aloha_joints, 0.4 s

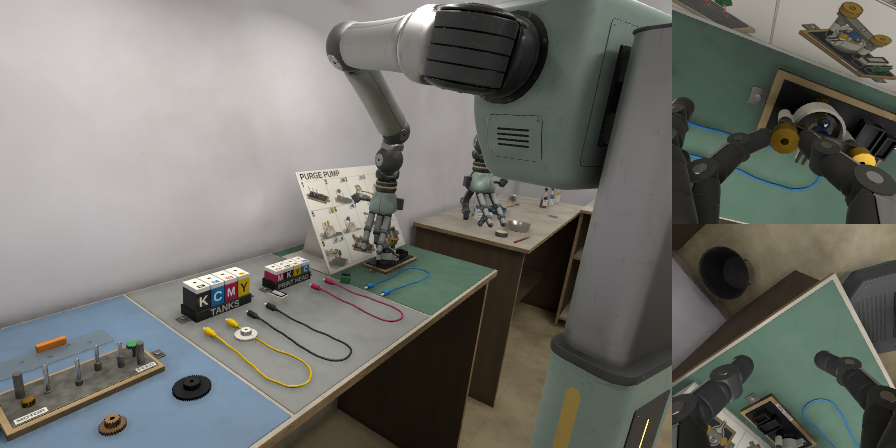R joints 106 55 -125 114 -66 -1 -24, 463 -313 147, 1 0 -100, -98 18 -1, 50, tips 0 -35 145, 23 103 129, 0 33 147, -23 101 131. L joints 100 1 -130 88 -50 11 -56, 515 5 87, 1 0 -100, 59 -80 1, 19, tips 0 20 145, 23 -78 145, 0 -17 146, -23 -87 141. Torso joints 835. Base. Camera -362 702 427, 82 -51 -26, -51 -86 7
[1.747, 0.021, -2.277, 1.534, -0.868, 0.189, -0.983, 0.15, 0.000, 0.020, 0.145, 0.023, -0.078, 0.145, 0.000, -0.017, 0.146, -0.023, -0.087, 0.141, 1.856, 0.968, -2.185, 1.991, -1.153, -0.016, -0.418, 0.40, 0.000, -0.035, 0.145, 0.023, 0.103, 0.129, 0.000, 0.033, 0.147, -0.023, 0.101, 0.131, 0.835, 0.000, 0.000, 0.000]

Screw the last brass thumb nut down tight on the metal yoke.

[1.738, 0.031, -2.260, 1.535, -0.886, 0.173, -1.838, 0.04, 0.000, 0.011, 0.142, 0.023, -0.078, 0.145, 0.000, -0.005, 0.142, -0.023, -0.089, 0.141, 1.855, 0.968, -2.186, 1.991, -1.152, -0.017, -0.418, 0.40, 0.000, -0.035, 0.145, 0.023, 0.103, 0.129, 0.000, 0.033, 0.147, -0.023, 0.103, 0.129, 0.835, 0.000, 0.000, 0.000]
